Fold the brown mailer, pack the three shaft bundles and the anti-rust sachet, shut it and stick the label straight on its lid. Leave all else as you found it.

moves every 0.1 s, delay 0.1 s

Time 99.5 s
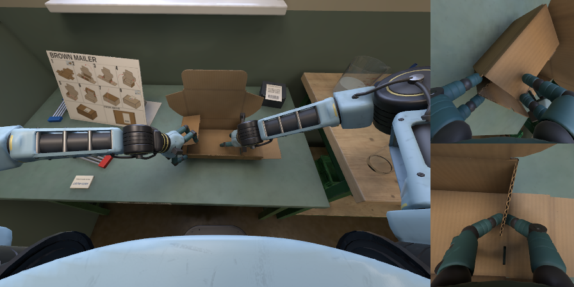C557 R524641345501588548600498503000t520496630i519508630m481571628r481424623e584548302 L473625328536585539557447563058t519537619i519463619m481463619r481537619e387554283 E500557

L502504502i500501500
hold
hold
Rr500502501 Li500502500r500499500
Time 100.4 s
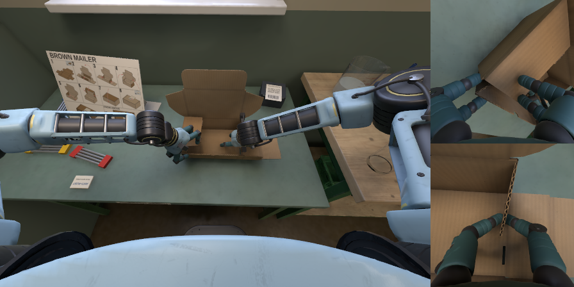C557 R524641345501588548600498503000t520496630i519508630m481570628r481426624e583548302 L474628329526592528563462568048t519527611i519463619m481471613r481527612e393552289 E500557

L497529498483500515500t500489499i500501500r500490499e531500525
L494536496481500515500t500491500m500500501e531505523
R498501502500500500500m500496502 L497501502500500499500t500494498i500516496m500515494r500492495e499499499
Rm500498501 L495501502503499496500t500489495i500531489m500526486r500485489e492502494
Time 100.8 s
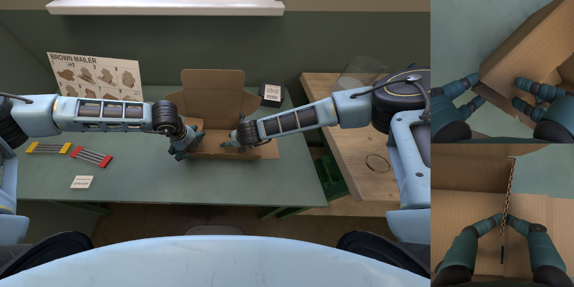C557 R523641346501588548600498503000t520496630i519508630m481568629r481427624e581548304 L474628330512598518568479570048t518523607i519460621m481468617r481522609e398550296 E500557

Rm500499501 Lt500485491i500540481m500529481r500479484
L499501501499499497500i500535483m500523485r500486490
Rr500502500 Lt500484490i500531473m500517484r500490494
Rm500498501 Lt500484490m500509489r500493497
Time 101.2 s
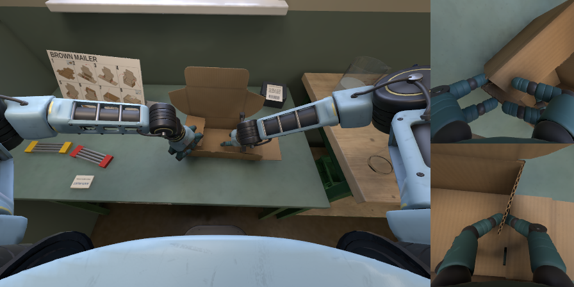C557 R525640346502587548600497502000t521496630i519508630m481568630r481427624e584547302 L474628329517596523566472569024t519517607i519477617m481491605r481504600e398550292 E500557

Rm500496501r500502500 Lt500485491i500521475m500506493r500492497
Rm500494502 Lt500488495i500515484m500505497r500492500
Lt500493498i500511488m500502499r500497502
Lt500498501i500507492m500499501r500500504
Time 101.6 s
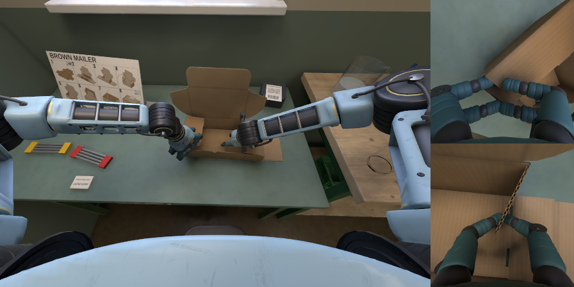C557 R524641345501587549600498502000t521495630i519508630m481568630r481429624e583548301 L474628329517596523566472570008t519505603i519481611m481491604r481502601e397550292 E500557

Rm500494502 Lt500502503i500505494m500498501r500503504
Lt500504504i500503496m500497501r500504504
Lt500504505i500502498m500496502r500504504
R499503498499499501500 Lt500505505i500501498m500496502r500504503
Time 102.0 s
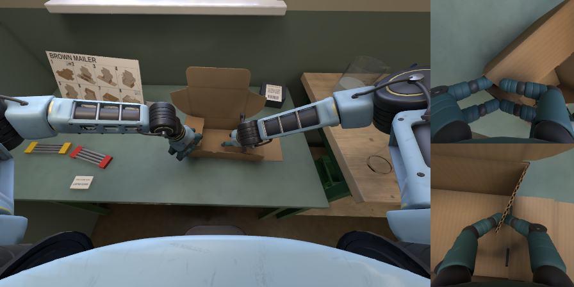C557 R524641345501587549600497502000t521495630i519508630m481567630r481430624e583547301 L474628329517596522566473570008t518504603i519480609m481488606r481505605e397550292 E500557

R500505497 Li500500499m500496502
R501507496499498503500 Lm500496502r500503501
R502508496e509510497 Lm500496503
R502509495498498503500 Lt500504505i500500499
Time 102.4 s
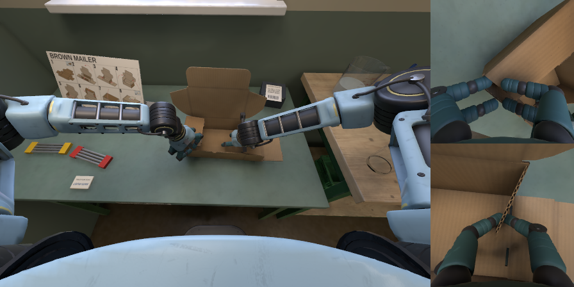C557 R525641345500588548600498503000t521496630i519508630m481566630r481430624e584548301 L475628329517596522566473570011t518506604i519479609m481486606r481508608e398550293 E500557

R502509496 Li500501500
R502509496499499504500 Lr500500501
Lt501503504
Rr500501500
hold
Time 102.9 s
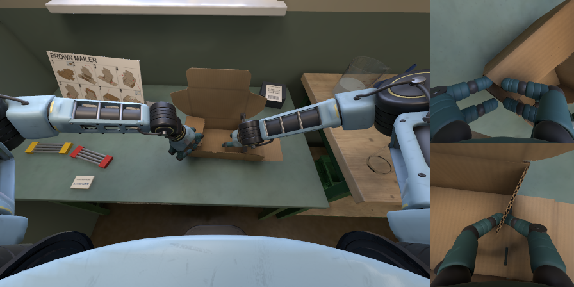C557 R525641345501588548600497504000t521496630i519508630m481565630r481430624e585549301 L475628329517596522566473570011t519506605i519479609m481486607r481509609e398550293 E500557

Li500500499
L500507500497501501500
L499521497492500505500t499506505m500499500r500503500
L497537494485500509500t499511505i500501500m500498500r500508500
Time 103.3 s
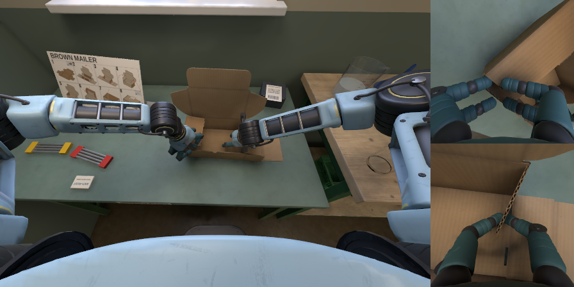C557 R525641345501588548600497504000t521496630i519508630m481565630r481430625e585549301 L475628329515597521567475570011t519506604i519478609m481483609r481509609e399550294 E500557

R501509497 L495552491480499512500t500514505i500502500m500497500r500510500
R500501502500500500500 L501501502500500499500t500508505i500508500m500503500r500502500
L501501504t500507505i500509500r500499500
Rr500501500 Lt500506506i500509500
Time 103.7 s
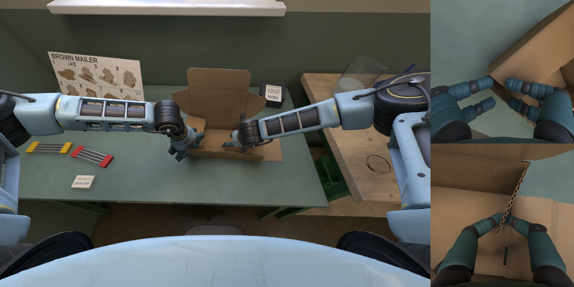C557 R525641345501588547600497504000t521496630i519508630m481564631r481431625e585548302 L474628329511597520567478570015t518512606i519481610m481484609r481515609e400550295 E500557

Lt500505505i500509499
Rr500502500 Lt500505505
Rm500499500 Li500509497
Lt501503504
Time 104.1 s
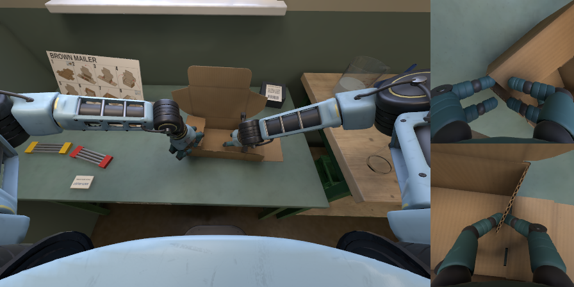C557 R525640345501588548600497503000t521496630i519508630m481564631r481433625e585548301 L474628329512597519567477571016t517515609i519483611m481486609r481514609e400550294 E500557

Li500510496
Li500510495
R499504498499499501500
R498506498499499502500 Li500511493
R498507498499499503500
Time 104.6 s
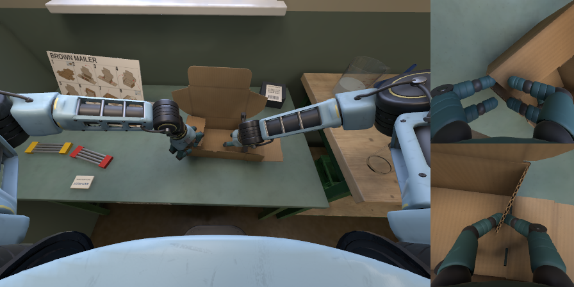C557 R525641345501588548600497503000t521496630i519508630m481565630r481433625e585549301 L474628329512597520567477571016t519515609i519483612m481486609r481514609e399550294 E500557

R497509497499499503500 Li500512492
R498509497m500496501 Li500512491
R499509497499499503500m500497501 Lt500502504
Li500512490
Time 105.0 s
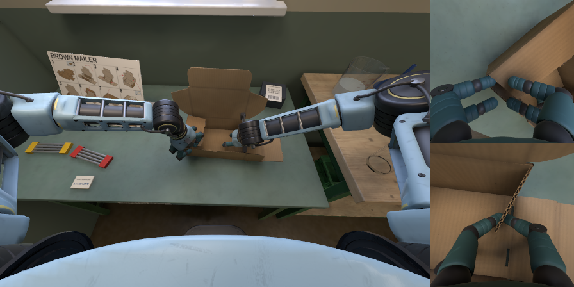C557 R525641346500588548600498504000t521496630i519508630m481567629r481434625e585549301 L474628329512597520567477571016t518515609i519484612m481486609r481514609e400550294 E500557

Rm500496502 Li500513490
Rr500499500 Lt501501503i500513489
hold
L502510500497500501500t501507502i500508489m500495500r500505500
L499525497491500504500t500509502i500507489
L496541495486500508500i500506490
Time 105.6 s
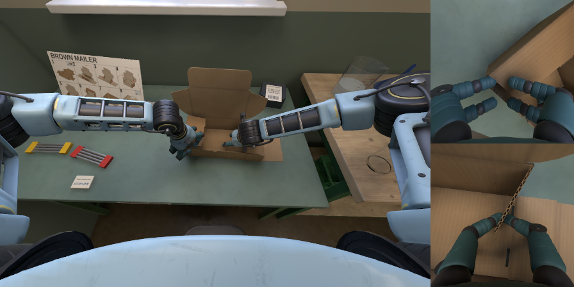C557 R525641346500588548600498504000t521496630i519508630m481567629r481434625e585549302 L474629330511597519567478571016t519516606i519484608m481483609r481517609e400550295 E500557

L494556492481500510500t500509506
R501501502500500500500 L501501503500500499500i500505494
L498500504t500506506i500501499
Rr500502500 Lt499505506i500499501
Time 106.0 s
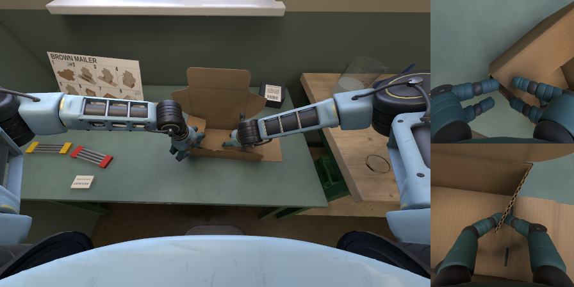C557 R524641346501588548600497504000t521495630i519508630m481565630r481432625e584549302 L474629329509598519568479571018t519521609i519488603m481481609r481519609e400550295 E500557

Li500498502
R500502500m500499500r500502500 Lt500502503i500497503
Rr500501500 Lt500501502i500496503
Lt500499501i500495504
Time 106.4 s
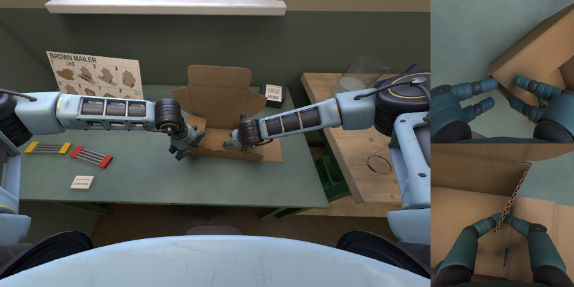C557 R525640346500588548600498503000t521495630i519508630m481565630r481435625e585549301 L474628329510598519567479571022t519523612i519485606m481481609r481519609e400550295 E500557

hold
Lt499498500i500496503
R499504499499499501500 Li500496504
R499506498499499502500 Lt499497499i500495504
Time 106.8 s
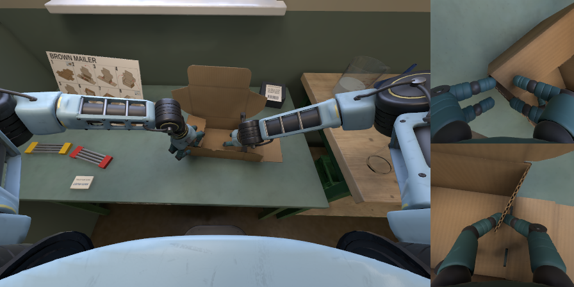C557 R524641345500588548600498504000t521495630i519508630m481565630r481435625e585549301 L474628329510598519567480571021t519521612i519484606m481481609r481519609e400550295 E500557

R498508498 Li500494505
R498510497499499502500m500498501 Lt500498498
Rm500497501 Lt500499499i500493506
R499509497499499503500m500498501
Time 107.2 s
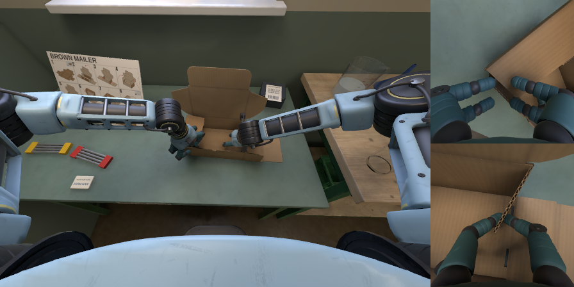C557 R524641346499588548600498504000t521495630i519508630m481567629r481435625e585549301 L474628329510598518567480571020t518519609i519483607m481481609r481519609e400550295 E500557

Li500493506
R500509497 Li500494505
hold
hold
L497520497494500502500t500501499i500493505
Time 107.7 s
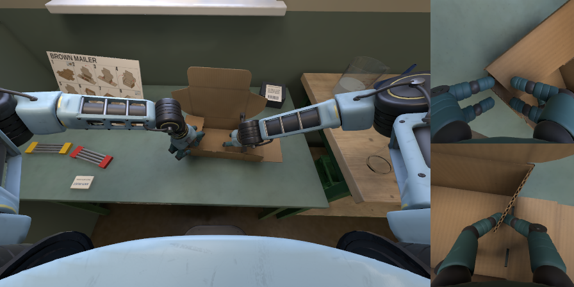C557 R524641346499588548600499504000t521495630i519508630m481567629r481436625e585549301 L474628330510598518567480571020t518518609i519482608m481481609r481519609e401550295 E500557

L494536493488500505500
L492551490484500507500t500501500i500492506
L490563488481499508500i500490508
R499501502500500500500 L500502504500500499500t500501502i500488508m500499500r500501500
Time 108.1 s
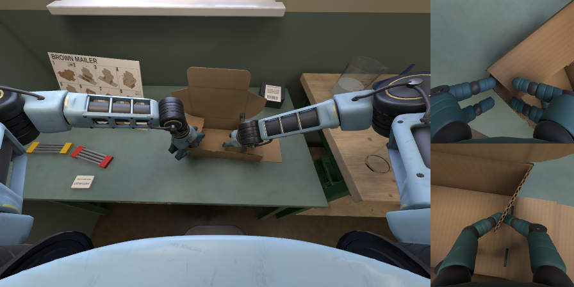C557 R524641346499588548600498504000t521495630i519508630m481566629r481435625e584550302 L473629330506599516568485571021t518520607i519483606m481481609r481519609e402551298 E500557

L500501503499500499500t500501503i500487509
Li500486509r500501500
Li500487509r500501500
Li500487508
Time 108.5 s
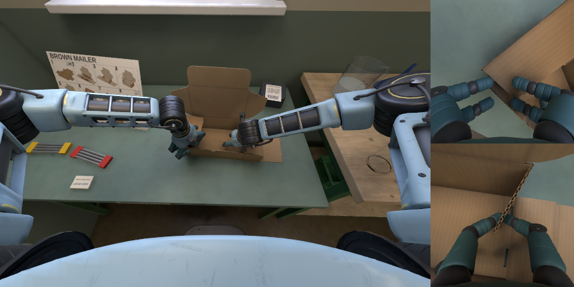C557 R524640345500588548600498504000t521495630i519508630m481565630r481435625e584549301 L474628330506599516568485571025t518521610i519480608m481480609r481520609e402550297 E500557

Lt501501501i500488508
hold
hold
R499504500 L497506500
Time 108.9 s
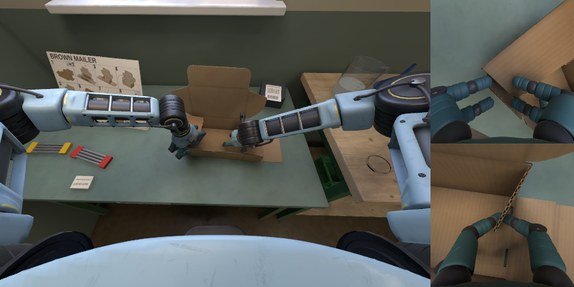C557 R524641346499587549600499504000t521495630i519508630m481565630r481435625e584549301 L474628330506599515568485572026t519521610i519479609m481480609r481521609e402550297 E500557

R499506500499500501500
R499508499 Li500490507
R499509499499499502500
R499510499m500498501 Lt500500499
Rm500497501
R500509499m500498501
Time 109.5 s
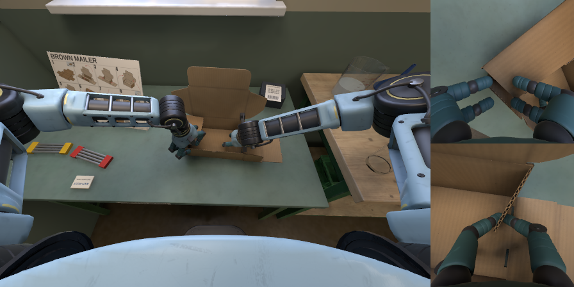C557 R524641346499587548600498504000t521495630i519508630m481567629r481435625e585550302 L474628330506599515568485572026t519521609i519479609m481480609r481521609e403550297 E500557

Li500490507
R500509499499500502500
hold
L497500500t500509505i500478509m500490505r500511505
R500510499 L494488498501501497500t500515510i500466513m500484510r500520511
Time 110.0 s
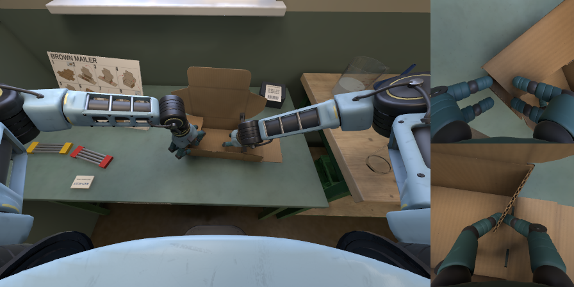C557 R524641346499588548600499504000t521495630i519508630m481567629r481435625e584550302 L474628330506599515568485572029t518523610i519478610m481478610r481522610e402550297 E500557

L490481498503504493500t501514509i500465512m500485509r500520511
R500511499 L489478500506507488500t500511506i500485505r500512506
R500512499 L489481501508510485500t499504502i500504498m500496502r500506503
R501513499 L489487502509511483500t499501500i500510496r500500501
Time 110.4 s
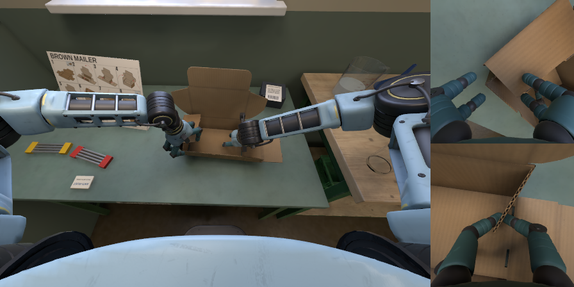C557 R524641346499588548600499504000t521495630i519508630m481568628r481436625e585550301 L471621330517597520570474566067t519538620i519455622m481464619r481540620e394549290 E500557

L489492502510512482500r500497499
R501513499 L490495503510512482500t500499499
L490499503511512482500i500502499
L490503502510512482500t500499500
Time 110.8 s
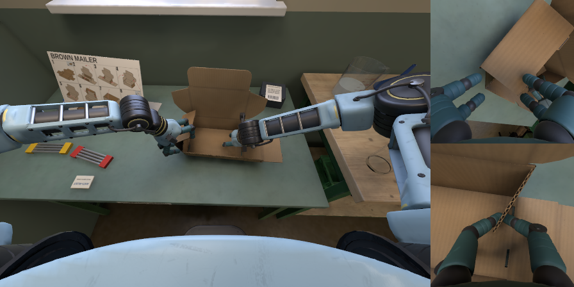C557 R524641346499588548600499504000t521495630i519508630m481568628r481436625e585550302 L468619331538589526571454553058t518537619i519462619m481463619r481537619e384551279 E500557

L490509500510512482500
L489516498510512482500
L490517498509510485500
L493513499
